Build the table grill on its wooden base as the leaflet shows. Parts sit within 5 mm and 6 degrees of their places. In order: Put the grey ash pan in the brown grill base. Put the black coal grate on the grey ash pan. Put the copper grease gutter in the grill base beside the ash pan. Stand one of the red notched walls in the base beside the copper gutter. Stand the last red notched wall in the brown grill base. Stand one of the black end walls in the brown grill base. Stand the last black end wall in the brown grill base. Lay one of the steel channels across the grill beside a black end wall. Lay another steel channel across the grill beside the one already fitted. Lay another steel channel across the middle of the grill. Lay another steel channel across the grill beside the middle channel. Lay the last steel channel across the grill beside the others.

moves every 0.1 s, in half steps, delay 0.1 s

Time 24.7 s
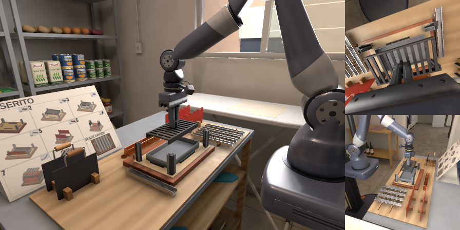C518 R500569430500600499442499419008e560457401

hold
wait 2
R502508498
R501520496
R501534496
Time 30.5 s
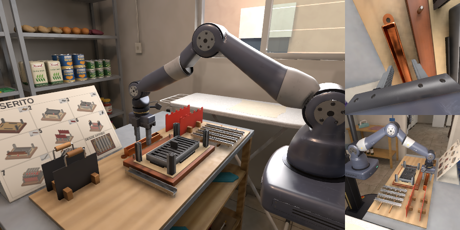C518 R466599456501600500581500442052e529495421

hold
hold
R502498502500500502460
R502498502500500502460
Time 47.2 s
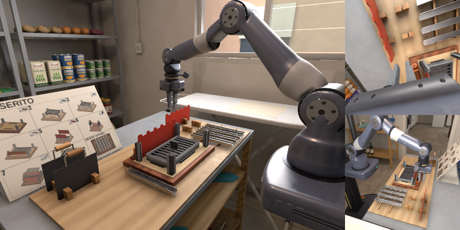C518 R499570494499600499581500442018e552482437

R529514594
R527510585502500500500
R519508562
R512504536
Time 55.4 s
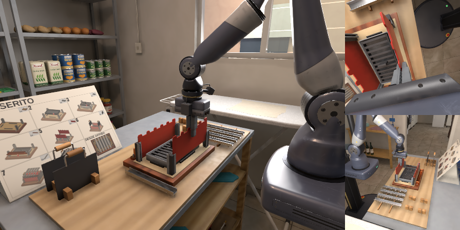C518 R515576419500600500581500442003e566454396

R502532500
R502518500
R502508502
hold
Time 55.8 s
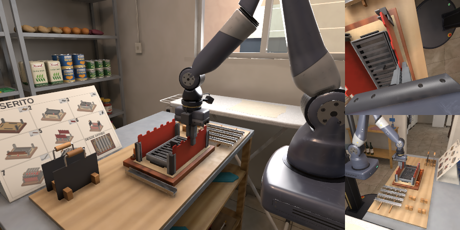C518 R515581419500600500581500442003e562455398

hold
R502496500
hold
hold
hold
R500500502500500500515
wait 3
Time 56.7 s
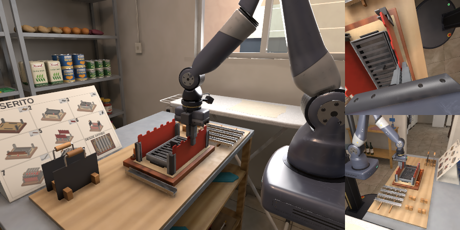C518 R515581419501600500581499442003e562456398

hold
hold
R502498500
hold
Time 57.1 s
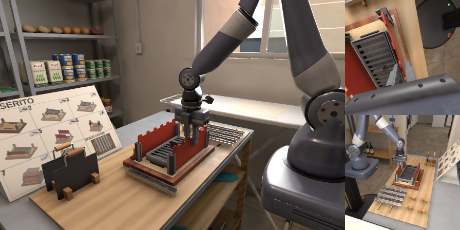C518 R514581419501600500581499442018e562456398

hold
hold
R502480500
R502460500
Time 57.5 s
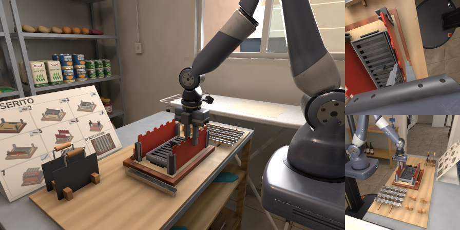C518 R515581419501600500581499442018e563455397

R502444500
R496436501
R472440505
R444452508
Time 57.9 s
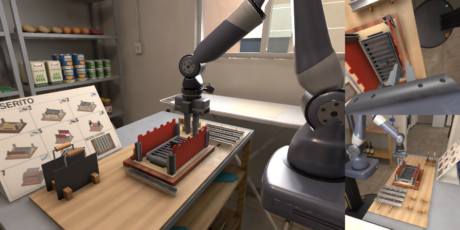C518 R513568419500600500581500442018e570452394

R422470509
R410482510
R402492511
R400498509
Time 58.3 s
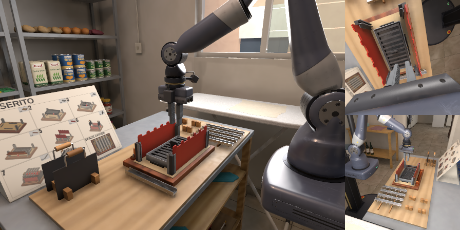C518 R495562421501600500581499442018e558457396

R398500512
R398502512
R398502512
R400502511
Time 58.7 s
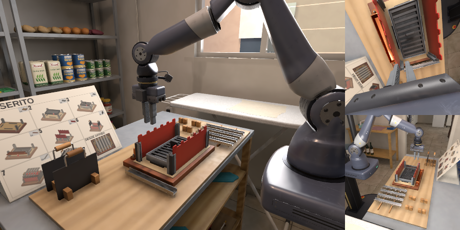C518 R473563423501600500581499442018e542468400

R418500508
R440500506
R472498503
R492498501
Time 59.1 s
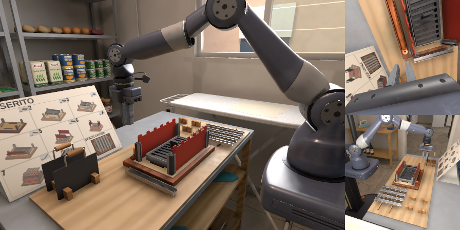C518 R456564424501600500581499442018e533478401

hold
hold
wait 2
R504496501
hold
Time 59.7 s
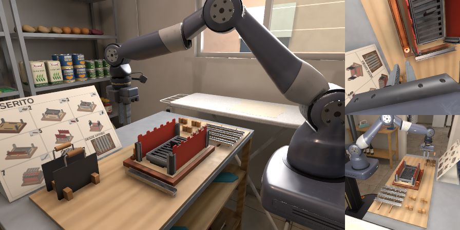C518 R456563424501600500581499442018e533478401

hold
hold
B500503500
B500514500
B500528500
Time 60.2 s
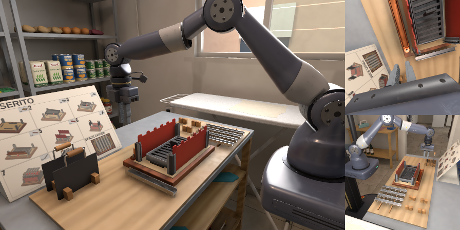C518 R455563423500600500581499442018e532478400

B501541499
B501551499
B501557499
B500559499
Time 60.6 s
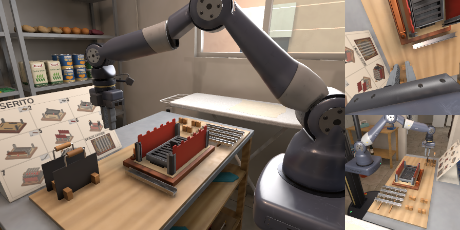C518 R442563406501600500581499442018e519478383

B501557499
B501549500
B501541500
B500528500
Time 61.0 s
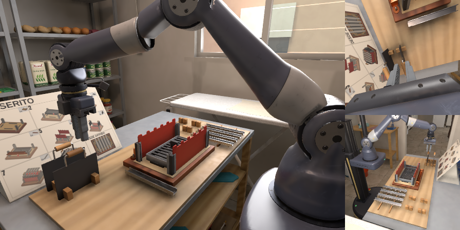C518 R429563388501600500581499442018e506478365

B500513500
hold
hold
hold
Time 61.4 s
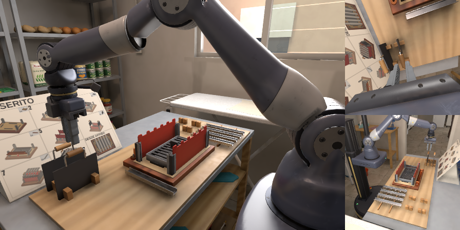C518 R427563386501600500581499442018e504478363

hold
hold
hold
R504510499500500500524
